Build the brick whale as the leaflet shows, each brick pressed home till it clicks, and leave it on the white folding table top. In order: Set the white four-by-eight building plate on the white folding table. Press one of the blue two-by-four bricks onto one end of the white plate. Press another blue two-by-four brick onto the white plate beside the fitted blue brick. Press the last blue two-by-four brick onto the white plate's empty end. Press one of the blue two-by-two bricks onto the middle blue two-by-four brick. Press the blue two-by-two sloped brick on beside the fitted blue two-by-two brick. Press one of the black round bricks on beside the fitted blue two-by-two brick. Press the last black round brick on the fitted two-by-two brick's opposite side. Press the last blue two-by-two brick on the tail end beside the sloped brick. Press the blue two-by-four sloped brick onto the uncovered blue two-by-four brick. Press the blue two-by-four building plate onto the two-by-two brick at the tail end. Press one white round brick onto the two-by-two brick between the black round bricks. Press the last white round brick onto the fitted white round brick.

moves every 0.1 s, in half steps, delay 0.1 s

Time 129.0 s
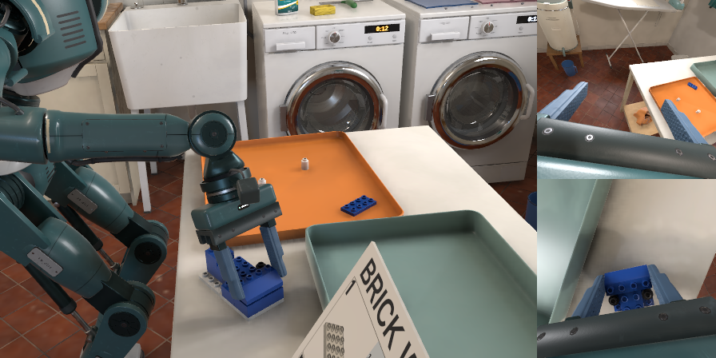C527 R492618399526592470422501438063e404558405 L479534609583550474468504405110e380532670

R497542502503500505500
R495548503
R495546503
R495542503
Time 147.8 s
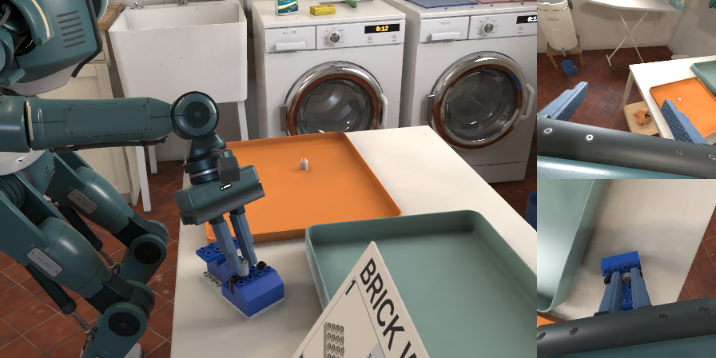C527 R486613403527591469422502437014e399554403 L479534609583550474468504405110e380532670

hold
R498510501
R498506501
R498504501501500502500
hold
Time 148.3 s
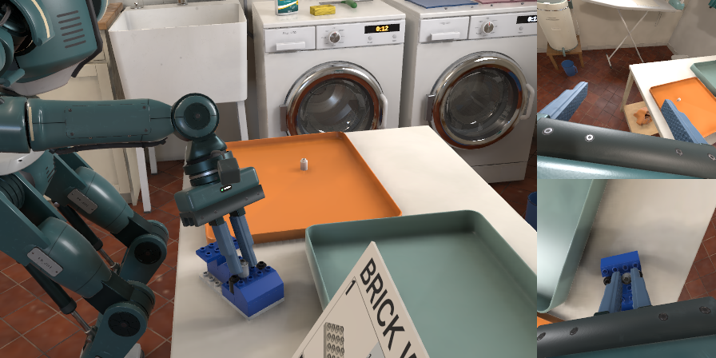C527 R486613403527591469422501437014e399555404 L479534609583550474468504405110e380532670

hold
R498504501501500502510
hold
hold
hold
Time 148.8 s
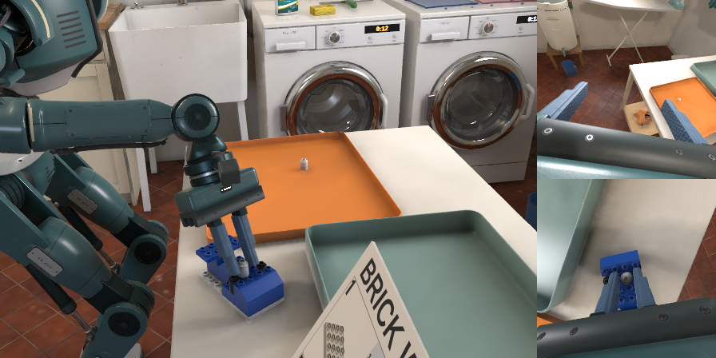C527 R486614404526592469422501437025e399555404 L479534609583550474468504405110e380532670

hold
hold
R501468502
R504440509
R513440540499494498500
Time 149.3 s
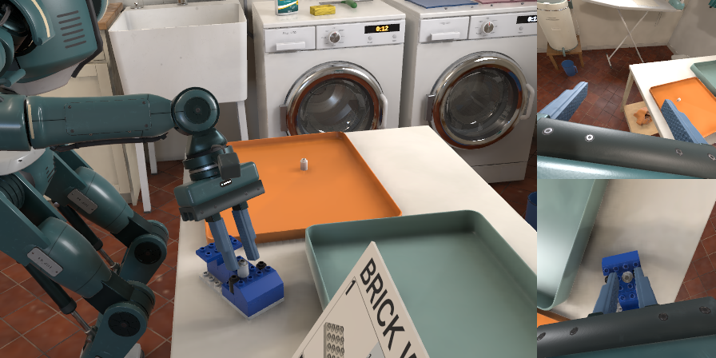C527 R486609404526592469422501437024e399554403 L479534609583550475468504405110e380532670

R521462576500488500510e527508508
R527484596500486500500
R530496603499486498500
R529504606499486498500
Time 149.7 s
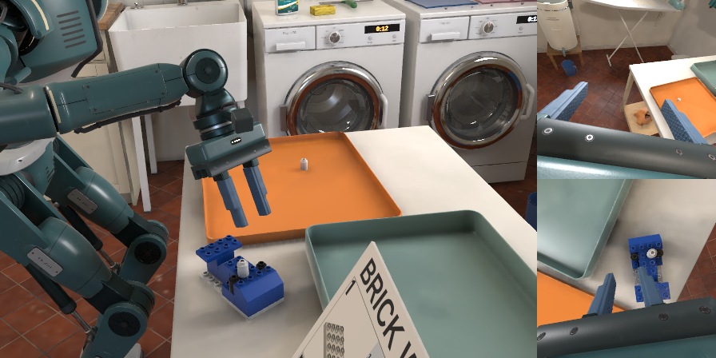C527 R491602420529591471428501431034e405556405 L479534609583550475468504405110e380531670

R529504606500484500500
R528504607500484500500
R529504609497484499500
R529504606499484498500
